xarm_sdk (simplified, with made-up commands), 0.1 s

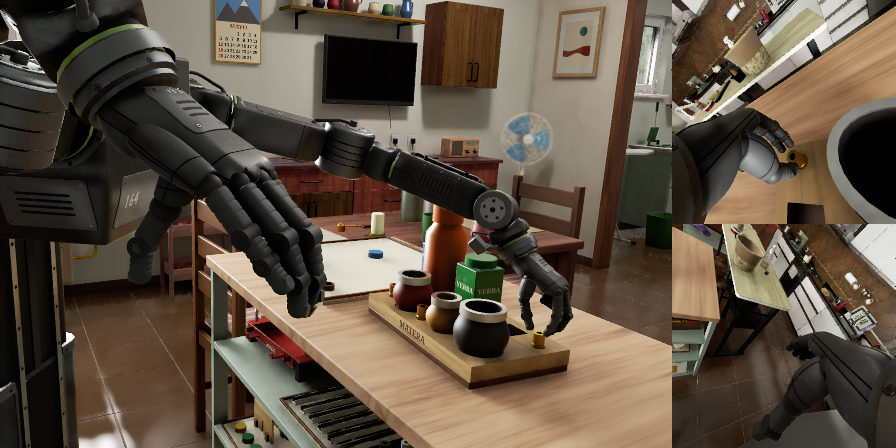R 355 -424 313, 2 1 -100, 98 -18 1, 81, tips 13 -17 100, 18 95 101, 3 95 102, -10 96 99, -24 93 82. L 694 178 73, 1 -4 -100, -84 55 -3, 19, tips 11 -22 104, 20 -52 106, 5 -54 105, -9 -36 47, -18 -35 42. Base. Camera 458 -749 426, -11 97 -21, 99 12 4
right.set_servo_cartesian([355.2, -423.9, 312.9, 179.1, -0.8, 79.6])
right.set_gripper_position(850)
right.move_thumb(12.6, -16.7, 99.6)
right.move_index(18.1, 94.8, 101.1)
right.move_middle(3.1, 95.4, 101.9)
right.move_ring(-10.0, 96.3, 99.0)
right.move_little(-23.9, 92.9, 82.3)
left.set_servo_cartesian([693.7, 178.1, 73.1, -178.2, -1.3, -123.2])
left.set_gripper_position(199)
left.move_thumb(11.2, -21.8, 104.4)
left.move_index(19.9, -52.1, 105.5)
left.move_middle(5.1, -54.4, 105.0)
left.move_ring(-8.8, -35.9, 46.7)
left.move_little(-18.4, -35.2, 42.3)
base.move(0.0, 0.0, 0.0)

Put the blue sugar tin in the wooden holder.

right.set_servo_cartesian([354.7, -423.9, 312.9, 179.1, -0.8, 79.6])
right.move_thumb(12.5, -16.9, 99.5)
right.move_index(17.9, 95.2, 100.4)
right.move_middle(3.2, 96.2, 102.0)
right.move_ring(-9.9, 95.4, 98.9)
right.move_little(-23.9, 93.0, 82.4)
left.set_servo_cartesian([698.5, 204.6, 123.4, -178.2, -1.3, -121.7])
left.set_gripper_position(470)
left.move_thumb(12.2, -6.8, 104.4)
left.move_index(19.9, -70.1, 105.5)
left.move_middle(5.0, -69.4, 105.0)
left.move_ring(-8.8, -35.9, 50.7)
left.move_little(-17.4, -32.2, 46.3)
base.move(0.0, 0.1, 0.0)
